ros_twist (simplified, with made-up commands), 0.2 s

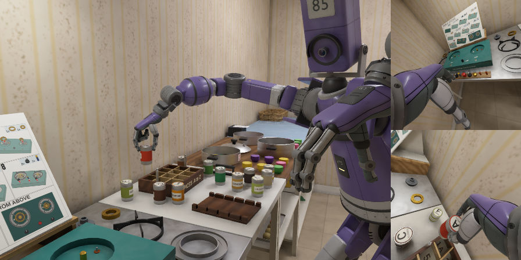R 652 -313 1027, -1 0 -100, 100 -2 -1, 25, tips 15 19 124, 15 73 125, 6 45 63, -10 42 56. L 370 442 1146, 0 0 -100, -100 0 0, 96, tips 15 12 123, 21 -106 124, 4 -106 125, -13 -107 122. Base. Camera 638 829 1292, -15 -97 -17, -99 16 -1

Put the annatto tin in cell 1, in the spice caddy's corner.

right_twist: {linear: {x: -0.044, y: -0.128, z: -0.097}, angular: {x: 0.00, y: 0.00, z: 0.00}}
right_gripper: {position: 0.010}
right_thumb: {thumb_x: 0.000, thumb_y: 0.000, thumb_z: 0.000}
right_index: {index_x: 0.000, index_y: 0.000, index_z: 0.000}
right_middle: {middle_x: 0.000, middle_y: 0.000, middle_z: 0.000}
right_ring: {ring_x: 0.000, ring_y: 0.000, ring_z: 0.000}
left_twist: {linear: {x: 0.000, y: 0.000, z: 0.000}, angular: {x: 0.00, y: 0.00, z: 0.00}}
left_gripper: {position: 0.096}
left_thumb: {thumb_x: 0.000, thumb_y: 0.000, thumb_z: 0.000}
left_index: {index_x: 0.000, index_y: 0.000, index_z: 0.000}
left_middle: {middle_x: 0.000, middle_y: 0.000, middle_z: 0.000}
left_ring: {ring_x: 0.000, ring_y: 0.000, ring_z: 0.000}
cmd_vel: {linear: {x: 0.000, y: 0.000}, angular: {z: 0.00}}
